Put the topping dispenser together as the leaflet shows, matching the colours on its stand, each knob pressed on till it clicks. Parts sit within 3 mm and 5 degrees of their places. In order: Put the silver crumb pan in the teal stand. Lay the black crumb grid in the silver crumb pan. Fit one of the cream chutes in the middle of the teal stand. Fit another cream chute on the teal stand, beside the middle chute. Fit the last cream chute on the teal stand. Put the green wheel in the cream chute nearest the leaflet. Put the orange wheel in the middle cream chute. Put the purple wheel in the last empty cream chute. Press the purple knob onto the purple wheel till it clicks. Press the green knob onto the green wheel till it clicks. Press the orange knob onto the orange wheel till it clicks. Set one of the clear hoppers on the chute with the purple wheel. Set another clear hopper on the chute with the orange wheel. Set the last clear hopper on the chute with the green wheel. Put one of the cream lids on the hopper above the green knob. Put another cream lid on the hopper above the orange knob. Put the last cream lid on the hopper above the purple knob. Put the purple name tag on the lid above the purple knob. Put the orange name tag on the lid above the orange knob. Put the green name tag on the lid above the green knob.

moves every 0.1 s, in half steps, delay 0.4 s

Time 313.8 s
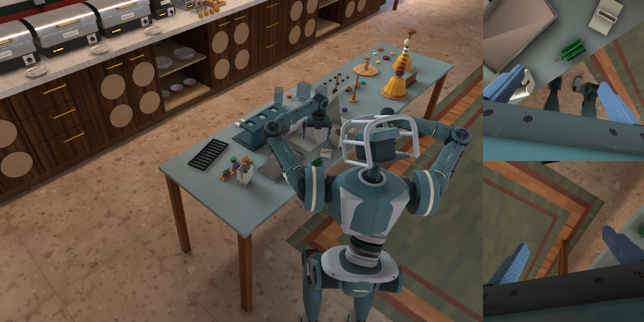C541 R658791591500600499400500508110e726746560 L589790625499600501600501492110e530745580

hold
B505498497
B517495490
B533490482
B544486477
B547484475
B541486478
B528491484
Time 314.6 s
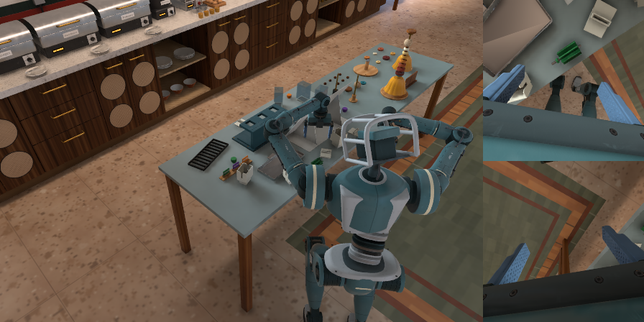C541 R661790594500600500400500510110e728746561 L593790629500600501599500490110e533745584

B512497493
hold
hold
hold
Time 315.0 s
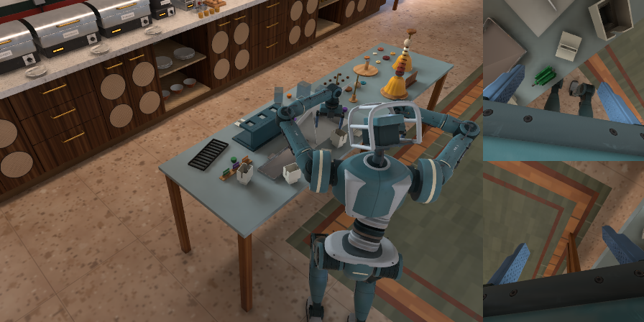C541 R676791610499600499401500517110e740746571 L611790650499600500599501483110e547745608

hold
hold
hold
L520508507504490502468
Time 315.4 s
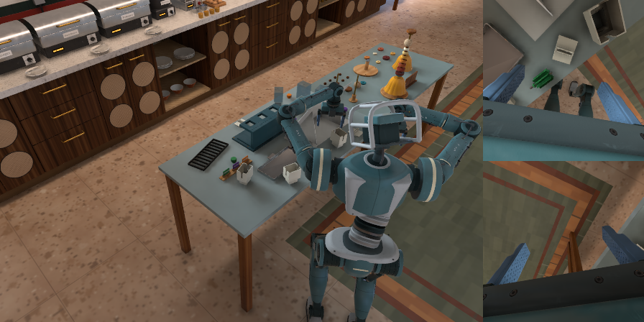C541 R677791611500600499401500517110e742746573 L612790651499600501598501482110e549745612

L543516517512480506500
L557522522520466509500
L559524526526452509500
L559526528532446509500
L555530528536446507500
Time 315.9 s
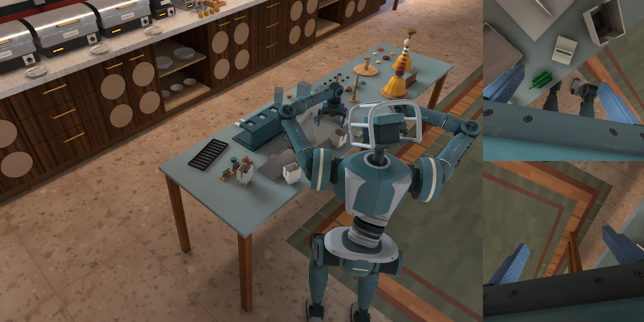C541 R677791611500600499401500517110e742746573 L613791651499600502599501485110e551745612

L551536530536450503500e568498506
L545540533532458499500
L527540527522472499500
L509538520512484500500
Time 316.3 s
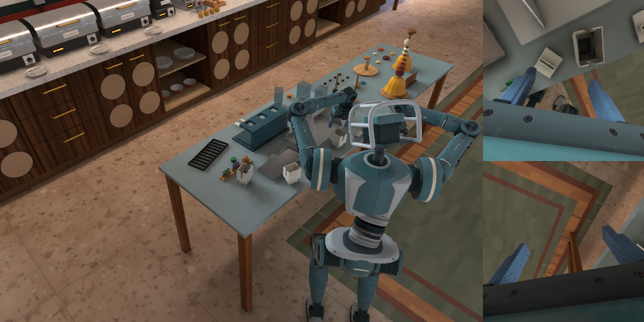C541 R677791611500600499401500517110e742746573 L626796657489598518598508518078e565744615

L500524512
hold
hold
hold
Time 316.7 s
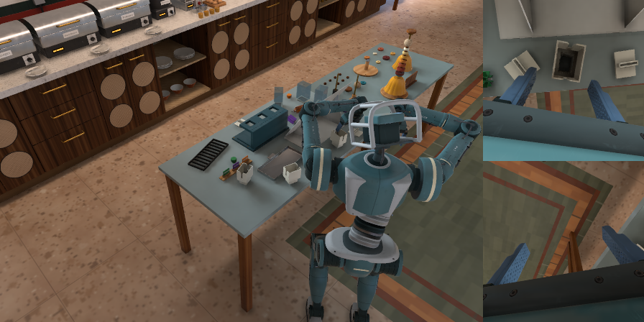C541 R677791611500600499401500517110e742746573 L635804663479591535588502548078e578746616

hold
L498518510500500498500
L497538518500498498500
L491554524
L489556524
